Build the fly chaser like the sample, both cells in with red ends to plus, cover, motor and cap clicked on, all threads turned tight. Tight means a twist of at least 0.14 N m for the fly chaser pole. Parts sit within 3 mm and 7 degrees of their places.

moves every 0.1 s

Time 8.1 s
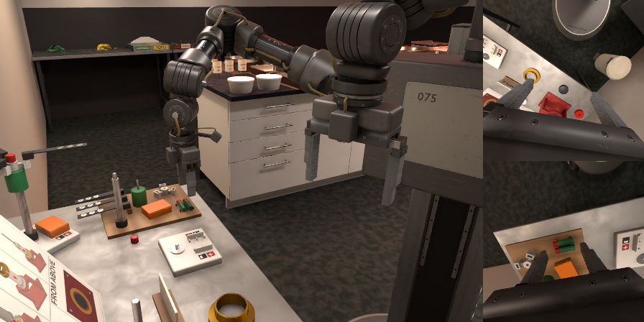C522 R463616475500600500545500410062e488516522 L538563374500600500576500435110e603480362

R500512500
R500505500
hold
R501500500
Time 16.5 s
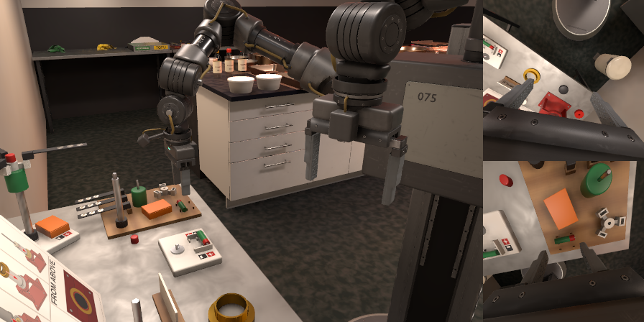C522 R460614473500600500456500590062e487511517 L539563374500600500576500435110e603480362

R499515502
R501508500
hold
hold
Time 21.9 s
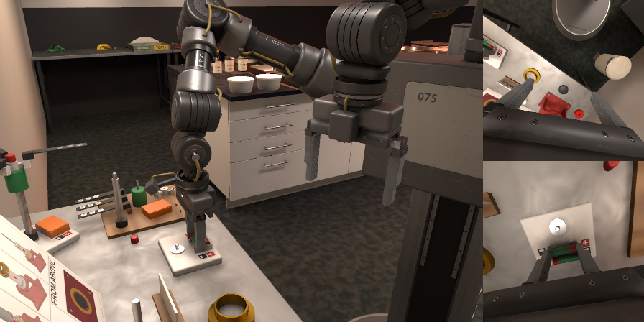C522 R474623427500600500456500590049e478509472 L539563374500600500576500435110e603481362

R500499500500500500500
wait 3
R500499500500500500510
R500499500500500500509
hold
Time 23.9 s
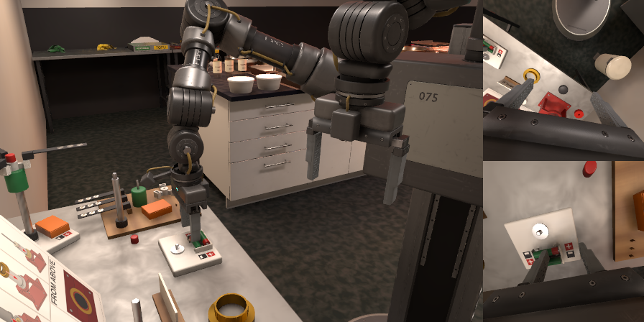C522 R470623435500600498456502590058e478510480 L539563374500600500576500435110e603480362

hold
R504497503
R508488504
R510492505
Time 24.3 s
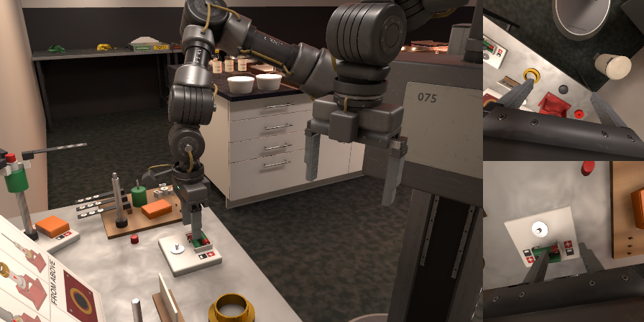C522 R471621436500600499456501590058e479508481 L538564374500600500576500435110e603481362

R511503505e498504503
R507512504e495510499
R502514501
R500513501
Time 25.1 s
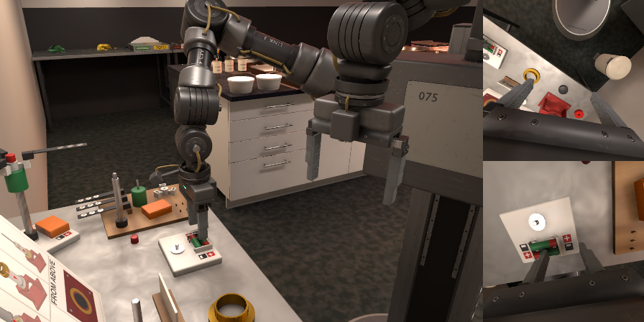C522 R474622437500600499457501590058e478510483 L539563374500600500576500435110e603480362

R492463507501514500500
R486458516501526500500
R475466526501537500500
R467480534501543500500
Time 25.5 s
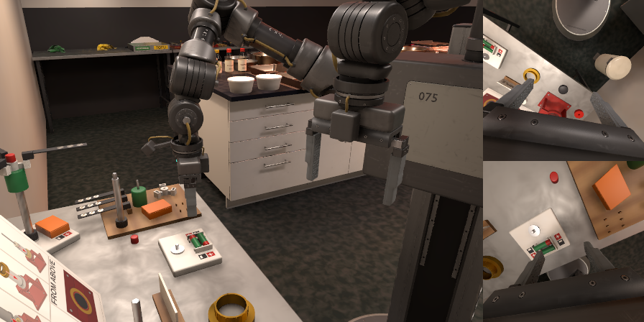C522 R470609441500600500481500598077e483503493 L539563374500600500576500435110e603480362

R462493537500546500500
R462501537500546500500
R463507538501545500500
R464512537501543500500
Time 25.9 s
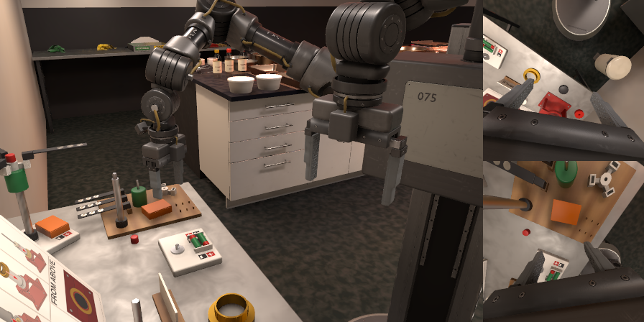C522 R455606456500600499544500590077e483508505 L538563374500600500576500435110e603480362

R470520530501534500500
R479526521500522501500
R489525510500511501500
R497520503
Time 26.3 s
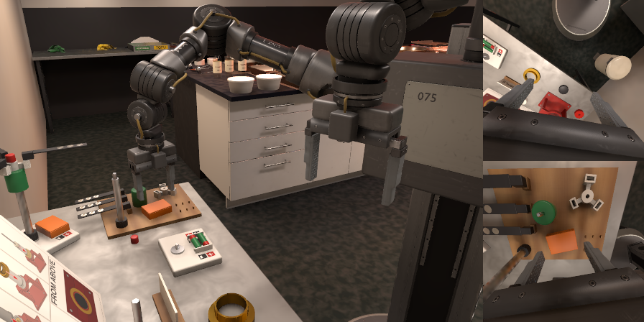C522 R444615468500600499578500563077e481516508 L538563374500600500576500435110e603480362

R500512499
R501505499
R500501499
hold
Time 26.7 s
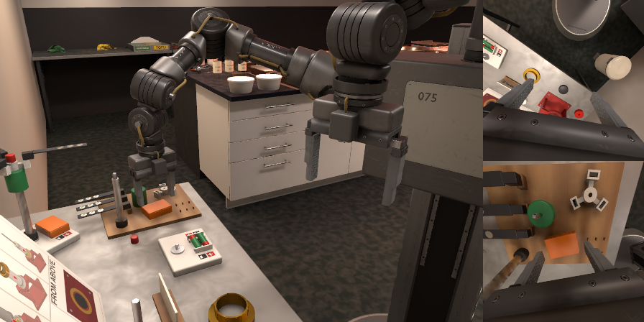C522 R444619468500600500578500562077e480518507 L539563374500600500576500435110e603480362

hold
hold
R499509500
R499519500501499500500
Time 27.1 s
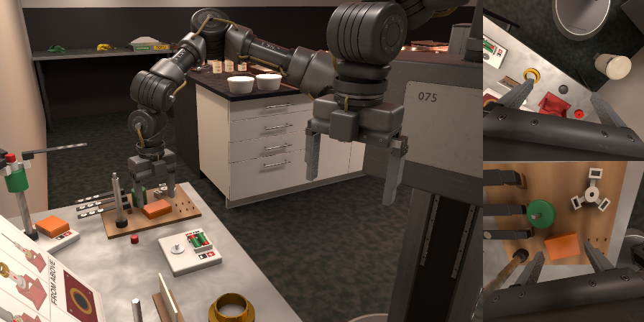C522 R444621468500600500578500562077e480518507 L539563374500600500576500435110e603480362

R499520500
R499514499
R500507499
R501502500
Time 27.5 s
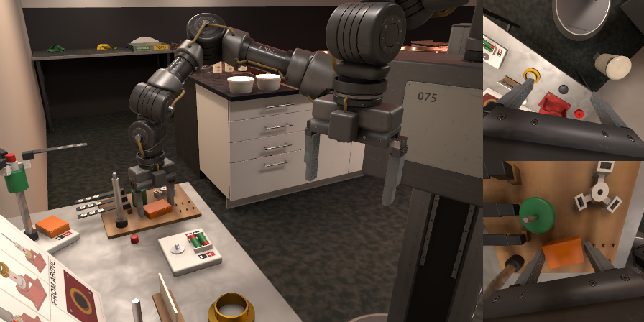C522 R443627467500600501578500563077e478521505 L539563374500600500576500435110e603480362

hold
hold
R500500500500500500460
R501500500500500500460
R501499500500500500460
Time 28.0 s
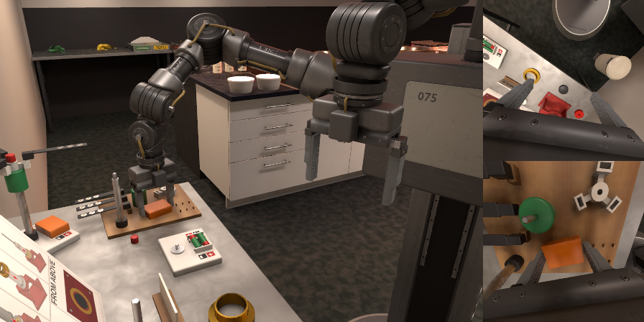C522 R443627467500600500578500563066e478521505 L539563374500600500576500435110e603480362

R500499500500500500460
R500500500500500500490
R500500500500500500490
R501497500500500500490
R501485499500497500500
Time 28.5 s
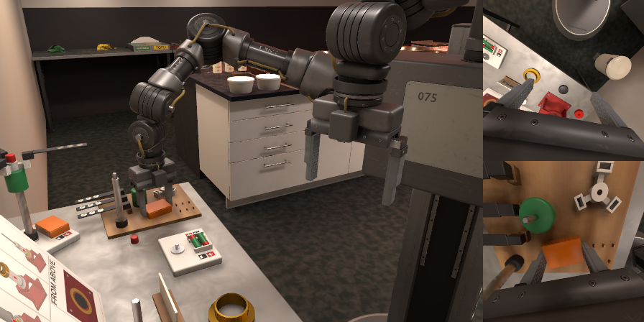C522 R443626467500600500578500563065e478521505 L539563374500600500576500435110e603480362

R504473495500493500500
R513468484499483499500
R523469472500474498500
R531475462500464497500e503477477
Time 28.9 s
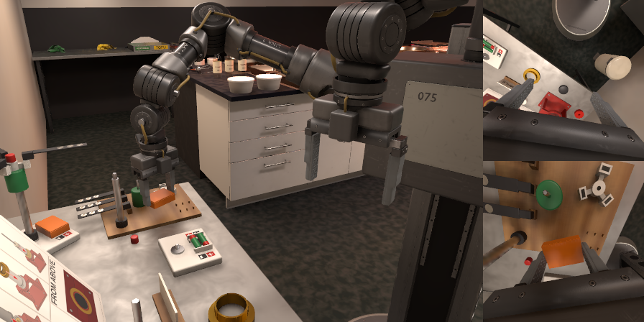C522 R447616463501600500566500575065e481513504 L539563374500600500576500435110e603480362

R534484458501459496500e501480469
R536491457501455496500
R535494457501455496500
R536498457501457497500
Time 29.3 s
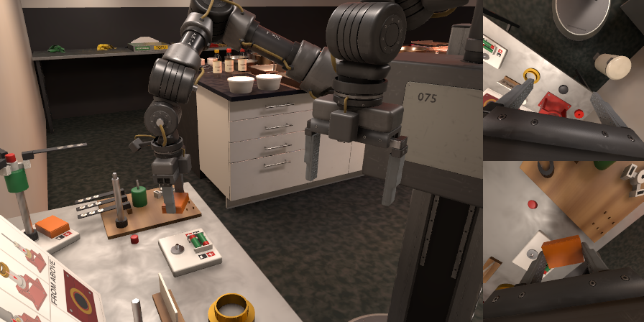C522 R461610446505600503512496599065e481505488 L539563374500600500576500435110e603481362

R536503457502461497500
R531510463502468498500e498503458
R522516473501478498500e494513471
R511519487500489499500
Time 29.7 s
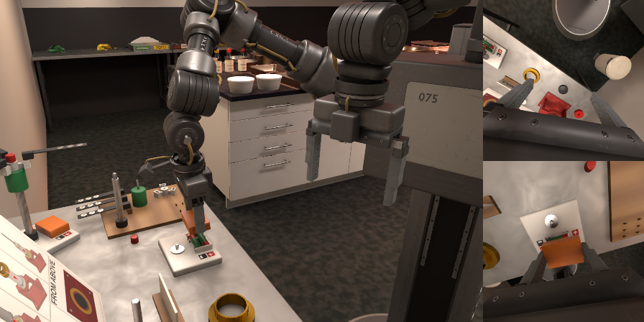C522 R475613429505599509459494591065e481504471 L539563373500600500576500435110e603481362

R503518496
R500512500
R500506500
hold
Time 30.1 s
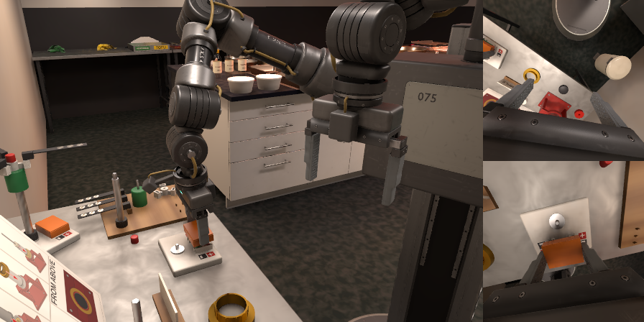C522 R476619428505599509456494590065e479508468 L539563374500600500576500435110e603480362

hold
hold
R500501499
R500502499500501500500
R500503499
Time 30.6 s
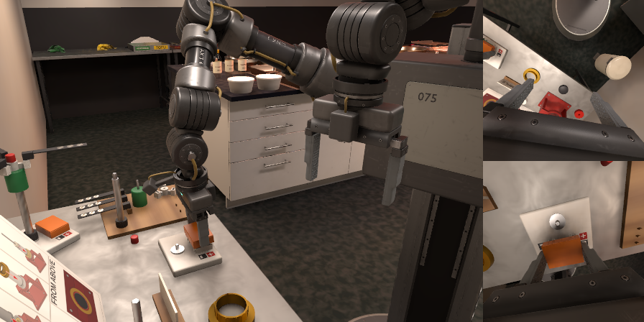C522 R476619427505599509456494590065e479508467 L539563374500600500576500435110e603480362

R500503500
R500503500
R500503500
R500502501
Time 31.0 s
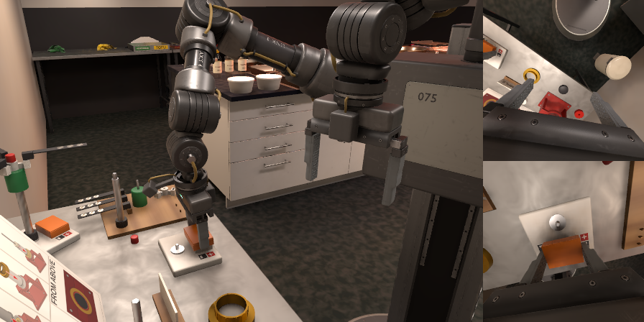C522 R476621427505599509457494590065e479509467 L539563374500600500576500435110e603480362

R501501503
hold
R501500502
R500501501
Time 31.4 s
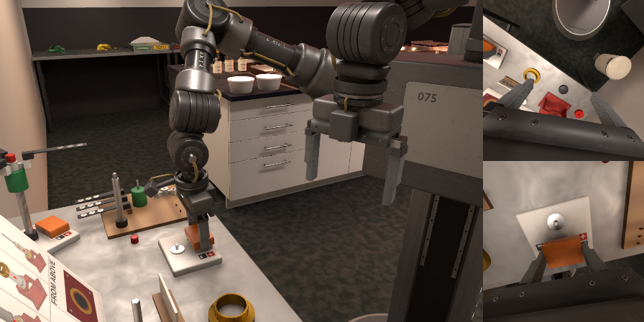C522 R476621428505599509457494590065e478509468 L539563374500600500576500435110e603480362

R500502500
R500503500497500502500
R500503500495500503500
R500504501494500503500
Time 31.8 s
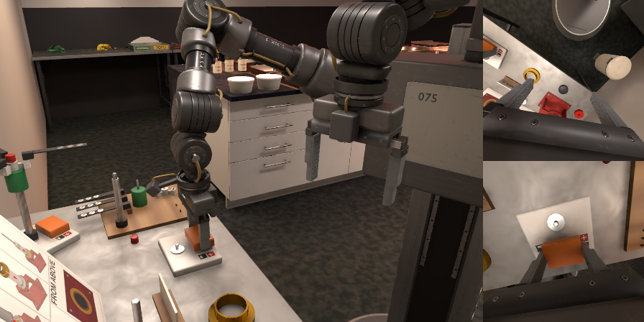C522 R476622428503600506457496590065e478510470 L539563374500600500576500435110e603480362

R500502500494500503500
R500501500496500502500
hold
hold
hold
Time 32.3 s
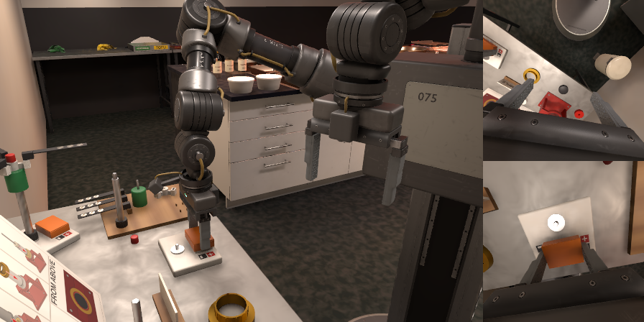C522 R476623428500600500457500590065e477511474 L539563374500600500576500435110e603480362

R501502499
R501505499
R500509499
R500511500
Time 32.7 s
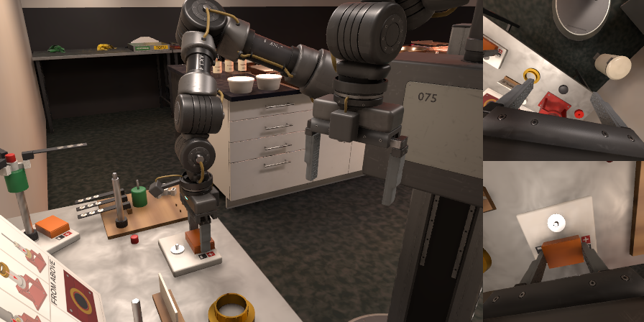C522 R476624428500600500457500590065e477512473 L539563374500600500576500435110e603480362

R500512500
R500513499
R500514500
R500513500
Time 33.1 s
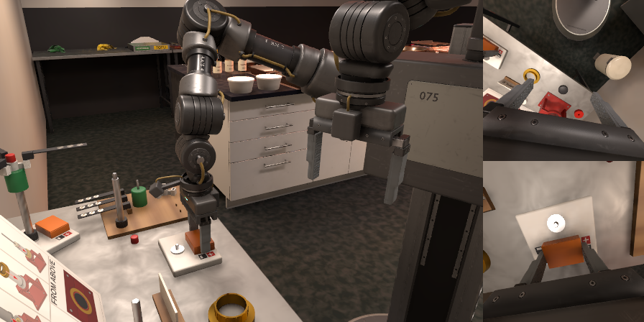C522 R476625428500600500457500590065e477512472 L539563374500600500576500435110e603480362

R500508500
R500503500
R500500500
R501498499
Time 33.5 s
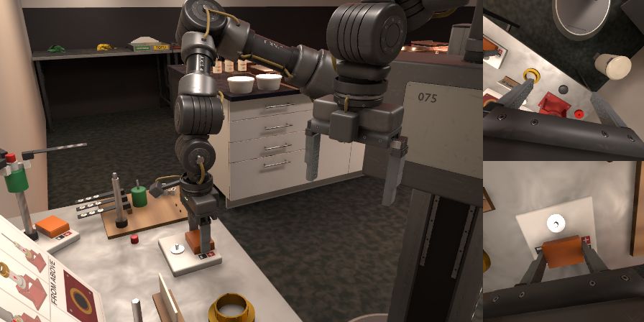C522 R476625428500600500457500590065e477512473 L539563374500600500576500435110e603481362

hold
hold
R501499500500500500500
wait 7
R500499500500500500510
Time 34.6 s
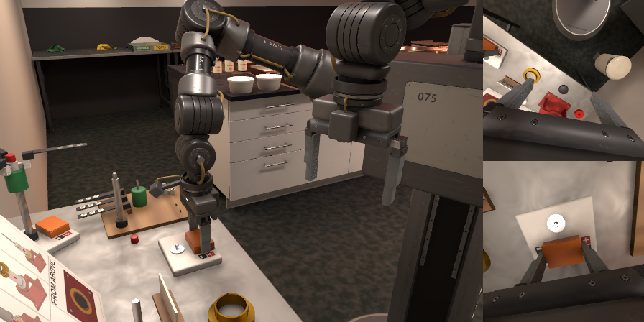C522 R476625428500600500457500590065e477512473 L538563374500600500576500435110e603480362

hold
hold
hold
hold
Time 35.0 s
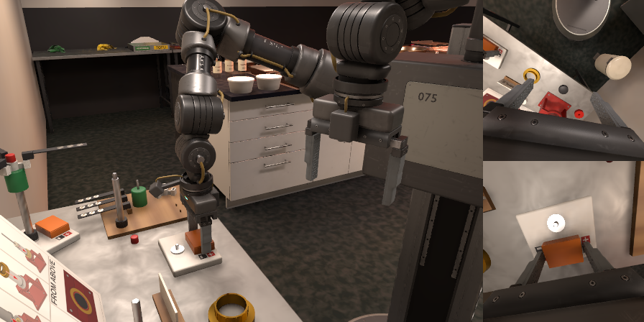C522 R476624428500600500457500590075e477512473 L539563374500600500576500435110e603480362

R500491500
R500475500500501500500
R492461504499504500500
R480455510500507500500
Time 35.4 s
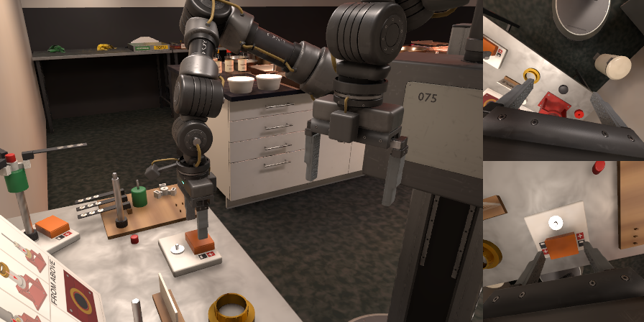C522 R474613429500600499460500592075e479506477 L539563374500600500576500435110e603480362

R468456516500510500500
R459459518500513500500
R454464521500515500500
R452467522501515500500
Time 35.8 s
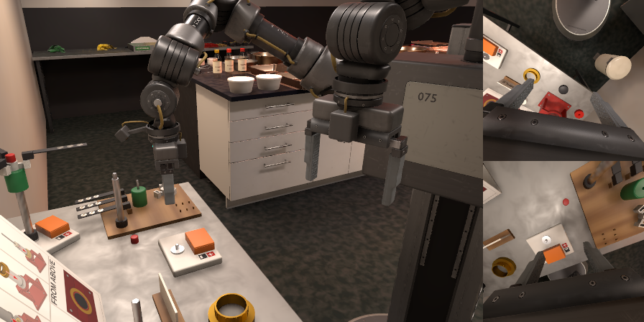C522 R456597437500600499478501598075e484500487 L539563374500600500576500435110e603480362

R452470522501515500500
R451472522501515500500
R450475523500514500500
R450479523500512500500
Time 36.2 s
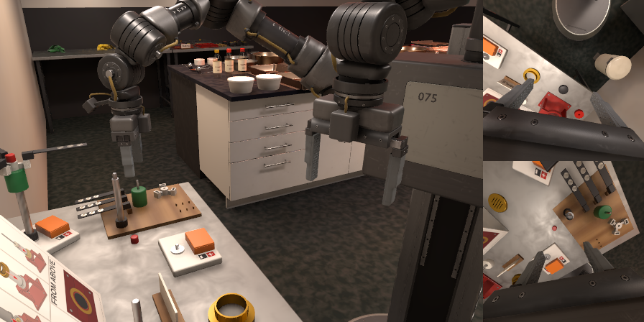C522 R436585447501600499499501600075e485498486 L539563374500600500576500435110e603480362

R458489519501510501500
R471502513501506501500
R484513507
R494518503500501501500
